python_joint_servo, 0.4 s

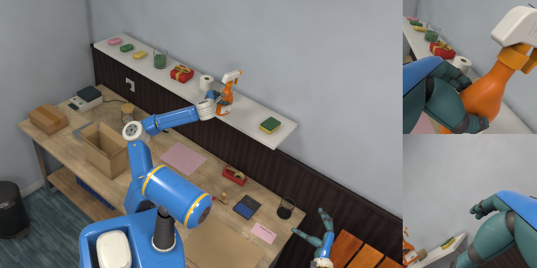R joints 39 40 1 111 -80 46 -133, 544 -87 1386, -16 99 -3, 92 16 35, 96, tips 15 -12 123, 21 106 124, 4 106 125. L joints -15 101 45 106 -135 86 -45, 511 605 1418, 88 21 -43, 24 -97 0, 44, tips 14 -13 124, 21 -72 126, 4 -72 125. Torso joints 687. Base. Camera -151 -593 2382, 32 68 -66, 93 -35 10
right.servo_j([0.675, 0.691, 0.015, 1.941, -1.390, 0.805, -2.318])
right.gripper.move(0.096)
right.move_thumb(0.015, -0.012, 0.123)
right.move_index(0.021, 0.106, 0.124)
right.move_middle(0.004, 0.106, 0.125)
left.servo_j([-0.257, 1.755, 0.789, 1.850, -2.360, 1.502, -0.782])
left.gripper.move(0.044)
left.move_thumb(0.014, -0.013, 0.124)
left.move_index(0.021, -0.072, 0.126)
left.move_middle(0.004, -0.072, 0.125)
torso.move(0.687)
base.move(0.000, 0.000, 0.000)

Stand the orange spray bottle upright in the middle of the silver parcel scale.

right.servo_j([0.673, 0.691, 0.018, 1.943, -1.389, 0.805, -2.318])
left.servo_j([-0.257, 1.754, 0.793, 1.852, -2.361, 1.505, -0.782])
left.gripper.move(0.029)
left.move_thumb(0.019, -0.041, 0.119)
left.move_index(0.020, -0.053, 0.121)
left.move_middle(0.004, -0.063, 0.123)
